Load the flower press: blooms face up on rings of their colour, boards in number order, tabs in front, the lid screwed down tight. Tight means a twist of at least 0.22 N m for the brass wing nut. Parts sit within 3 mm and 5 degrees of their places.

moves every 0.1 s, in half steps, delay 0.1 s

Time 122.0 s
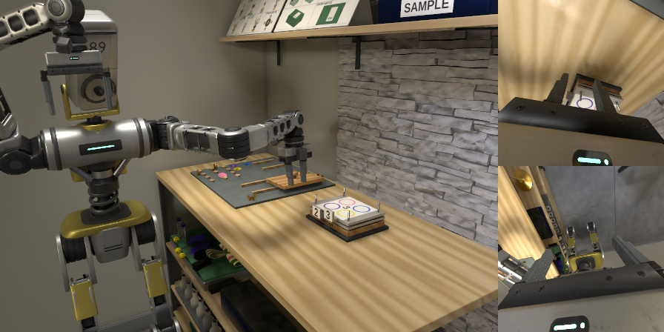C517 R404532476500600500411500454110e336499487 L535615577506599490582501557046e490565524

L443510628502490504500
L443512628504490504500
L443512628504490504500
L443512626504490502500
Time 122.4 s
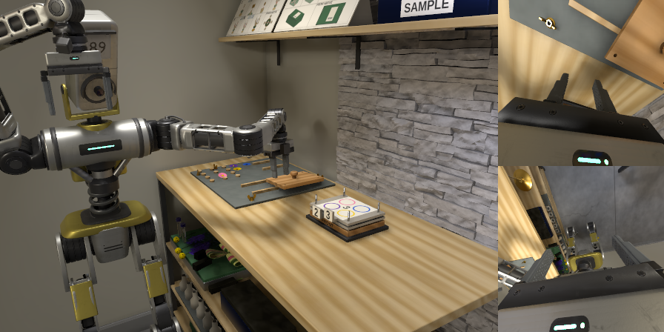C517 R404532476500600500411500454110e336499487 L523617605504600492577502563046e500567540

L443512626504490502500
L443512628504488504500
L443512628504488504500
L443512628504490502500
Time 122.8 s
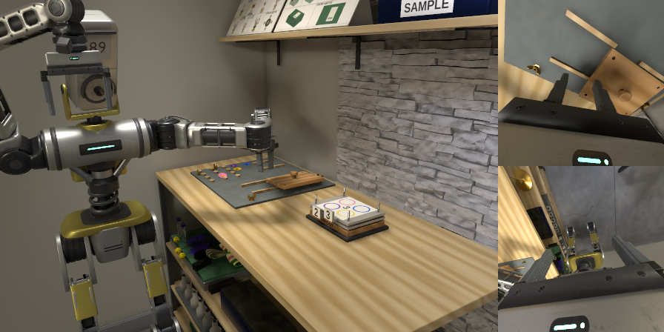C517 R404532476500600500411500454110e336499487 L510620632503600494572502570046e506568563

L443512626504490502500
L443512628504490502500
L443512628504490502500
L443512628504488502500
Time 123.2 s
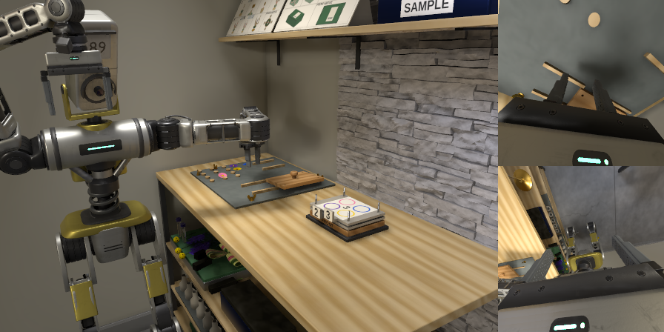C517 R404532476500600500411500454110e336499487 L498622660502600497567501575046e504567590

L443512626504488502500
L443514624504490502500
L449526618504490502500
L456538604504492502500
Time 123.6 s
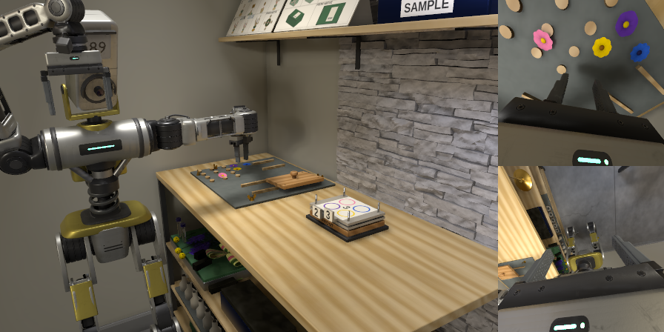C517 R404532476500600500411500454110e336499487 L486626686500600499561501580046e492567615

L473542565504494500500
L489540528
L502524506
hold
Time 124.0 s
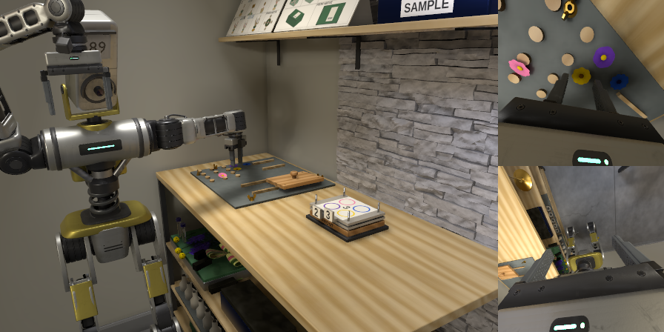C517 R404532476500600500411500454110e336499487 L482634695500600500558500581046e484568624

hold
hold
L500518500
L500534500
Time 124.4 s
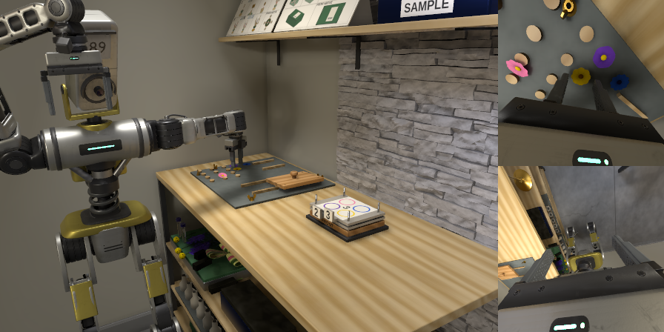C517 R404532476500600500411500454110e336499487 L482635695500600500558500581046e484569624

L500528500
L500512500
hold
hold
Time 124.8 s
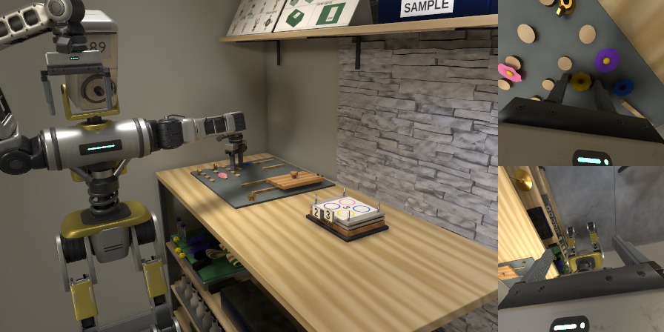C517 R404532476500600500411500454110e336499487 L482639695500600500558500581046e484570624

L502500500500500500497
hold
L500500500500500500497
hold
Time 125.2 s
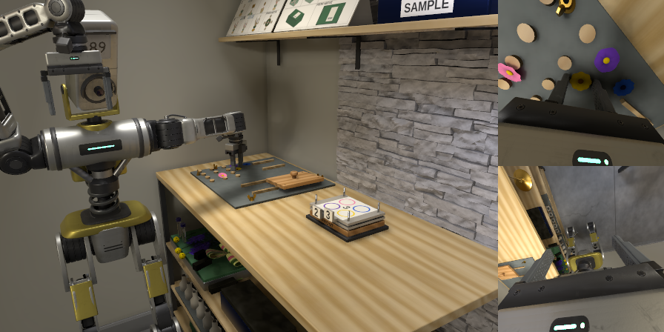C517 R404532476500600500411500454110e336499487 L482639695500600500558500581040e484570624

L500500500500500500497
hold
L500500500500500500497
hold
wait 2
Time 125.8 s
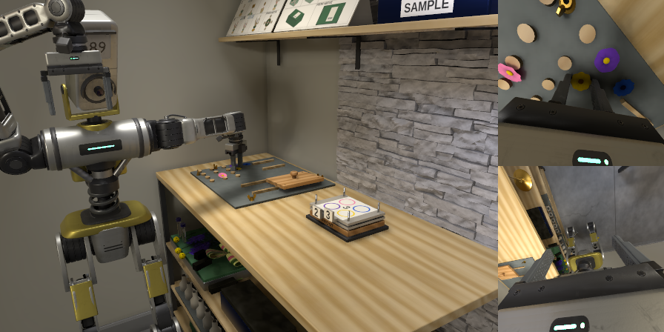C517 R404532476500600500411500454110e336499487 L482639695500600500558500581036e484570624

L504466494
L511434482500502500500
L532434445500508500500
L552454406500514500500
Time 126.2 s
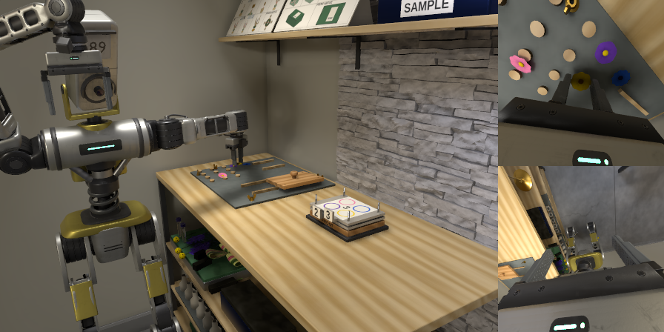C517 R404532476500600500411500454110e336499487 L485629690500600500560500580036e490567618

L565472383500516500500
L567482379498516500500
L565486379498516502500
L567486379498516502500e533508381
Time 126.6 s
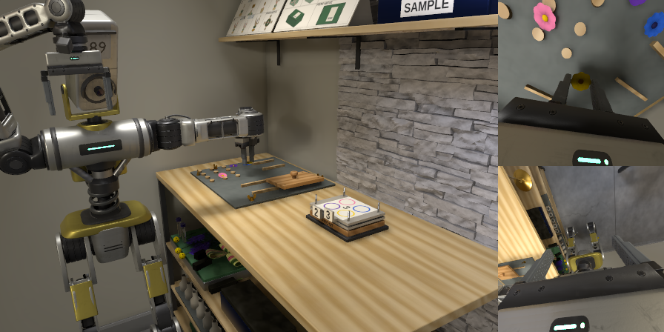C517 R404532476500600499411500454110e336499487 L499624665500600500569500572036e503567593

L567486377500516500500
L567486377498516500500
L567484379498516500500
L567486379498514500500
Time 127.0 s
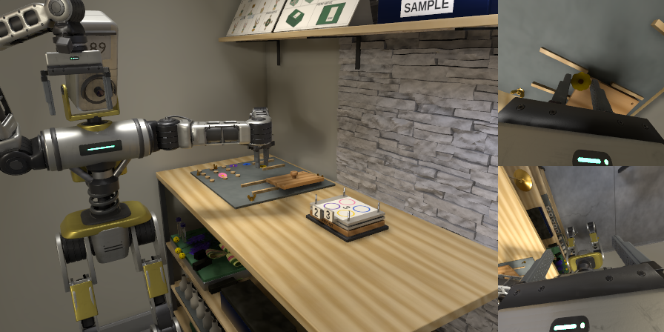C517 R404532476500600500411500454110e336500487 L514620639500600500578500563036e506568567

L567486381500514500500
L565486381500516500500
L565486379498516500500
L567486379498516500500
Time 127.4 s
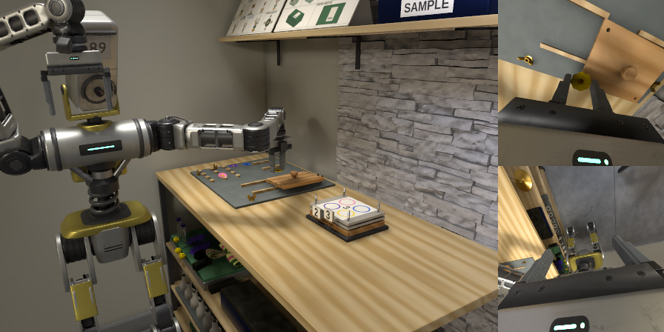C517 R404532476500600500411500454110e336500487 L528617613500600500584500554036e502568546

L567486381500516500500
L567488381500516500500
L567494379498516500500
L567498379498516500500
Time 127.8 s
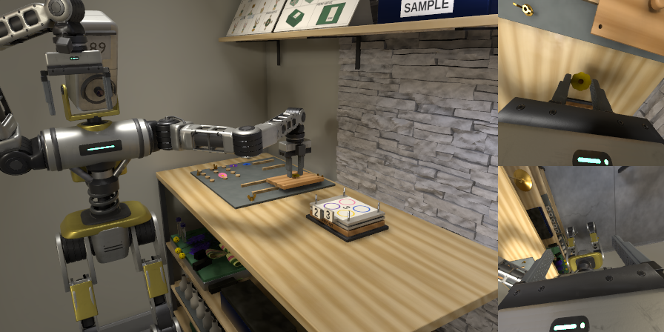C517 R404532476500600500411500454110e336500487 L542615587500600500590500544036e496567533

L567498379500516500500
L567498381500516500500
L567500381498516498500
L567502381498516498500e504488506
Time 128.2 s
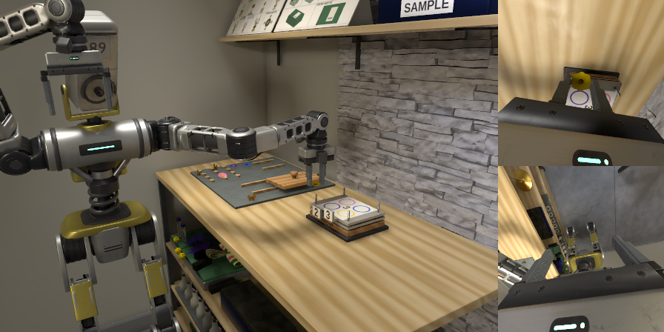C517 R404532476500600500411500454110e336500487 L557615561499600500595500533036e493567528

L562504391498514498500
L556508402500512498500
L547526420500510500500
L537550438498508500500
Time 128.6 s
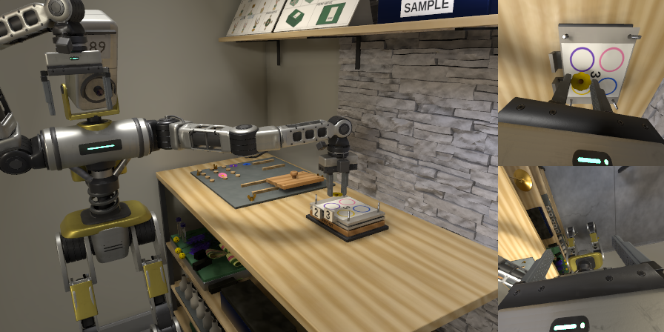C517 R404532476500600500411500454110e336499487 L568617540499600501597501523036e497566534

L524558463498506498500
L511546488
L504526500
hold
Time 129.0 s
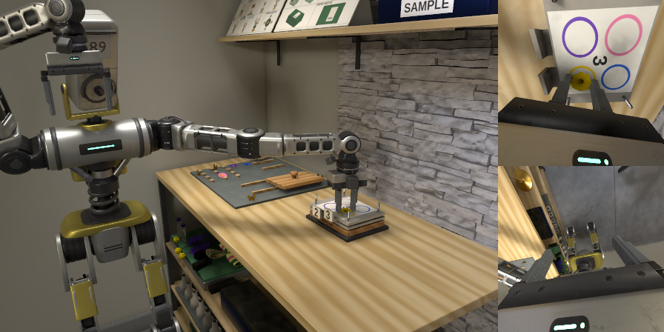C517 R404532476500600500411500454110e336499487 L571627535500600500598500521036e499570540

L502502502
hold
L500500502500500500511
hold
